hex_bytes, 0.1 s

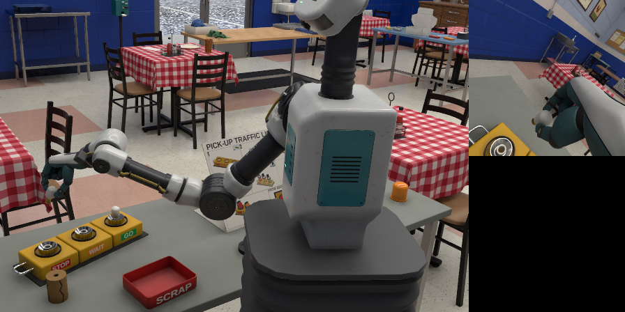R -471 628 1287, -38 92 -5, -88 -34 34, 10, tips 15 29 124, 15 64 125, 6 45 62, -10 42 56, -22 42 51. Base. Camera 854, 2 37 93, 100 -4 0

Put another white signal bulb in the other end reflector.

8467D690690977E805FFF800800800800800800800800800800800800800800800800800800
